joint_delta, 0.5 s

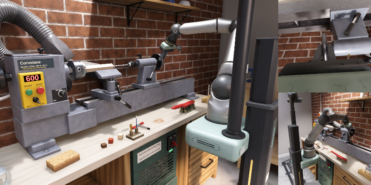R joints -90 -42 -79 104 -54 55 23, 552 -171 357, 55 -2 -84, 3 100 -1, 16. Torso joints 455. Base. Camera -320 955 451, 68 -70 -23, -72 -69 -1

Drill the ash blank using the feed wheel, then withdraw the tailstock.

R490513505512506493519484 B500500500
